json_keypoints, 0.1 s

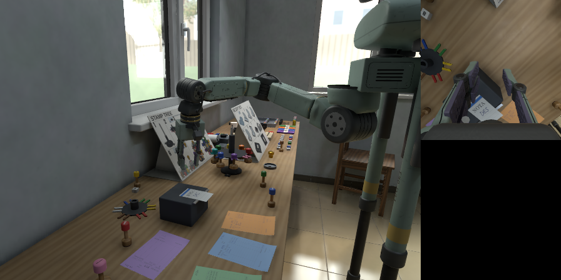R 704 56 142, 11 -13 -99, -75 -66 1, 40. Base. Camera 364 825 436, 31 -92 -25, -95 -32 0
{"arm": {"points": [691.0, 72.5, 259.9, 726.3, 76.5, 141.4, 681.0, 36.5, 141.9]}, "base": [0.0, 0.0, 0.000]}

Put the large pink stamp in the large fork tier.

{"arm": {"points": [694.9, 122.4, 257.6, 728.3, 129.5, 138.7, 683.0, 89.5, 138.9]}, "base": [0.0, -0.1, 0.000]}
